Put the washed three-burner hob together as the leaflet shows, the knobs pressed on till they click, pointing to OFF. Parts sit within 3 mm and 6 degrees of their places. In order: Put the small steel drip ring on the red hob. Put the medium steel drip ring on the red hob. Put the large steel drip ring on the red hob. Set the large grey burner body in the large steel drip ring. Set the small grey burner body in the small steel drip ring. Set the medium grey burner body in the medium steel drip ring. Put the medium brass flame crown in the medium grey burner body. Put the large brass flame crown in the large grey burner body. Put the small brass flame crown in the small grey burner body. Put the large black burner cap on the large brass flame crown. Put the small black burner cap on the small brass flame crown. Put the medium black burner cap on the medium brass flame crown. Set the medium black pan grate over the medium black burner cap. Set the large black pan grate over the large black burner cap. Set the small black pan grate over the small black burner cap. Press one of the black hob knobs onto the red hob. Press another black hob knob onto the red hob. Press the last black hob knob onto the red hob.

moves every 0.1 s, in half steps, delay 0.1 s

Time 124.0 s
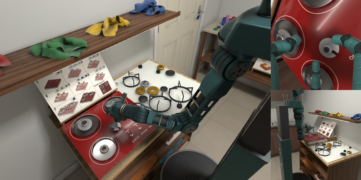C542 R460670385461587530564549442068t500458653i537522653m463521653e548663368

R494456505478528482500
R499468498476526484500
R500480497476526484500
R501498494476524484500
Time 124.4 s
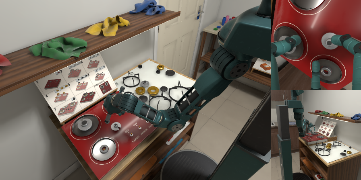C542 R459663385476595521556531423068t500458653i537521653m463521653e533656368

R502510493478524482500
R503526495478526482500
R503536495480528483500
R503538497482526484500
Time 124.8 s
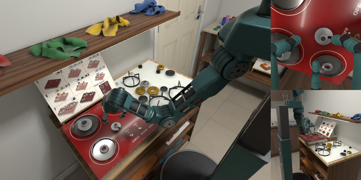C542 R460669383493600507541509409068t500458653i537521653m463521653e527651369

R504534499487524487500
R504528499490518491500
R504522499494514492500
R503512500496508495500
